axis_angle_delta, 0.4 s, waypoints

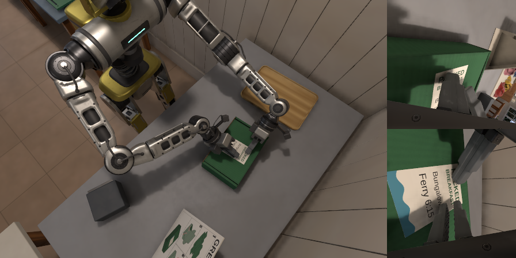R 561 -20 99, 76 16 -64, 62 13 77, 9. L 597 29 95, 2 -71 -70, 1 -70 71, 0. Base. Camera 578 -301 926, -24 30 -92, 79 62 0

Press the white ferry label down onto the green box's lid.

right position: -4.8 0.0 -0.8; rotation: 0.02 1.00 0.06 1.5; gripper: 1.1
left position: 0.0 0.1 -0.7; rotation: 0.90 0.27 0.36 0.7
base: 0.0 0.0 0.0
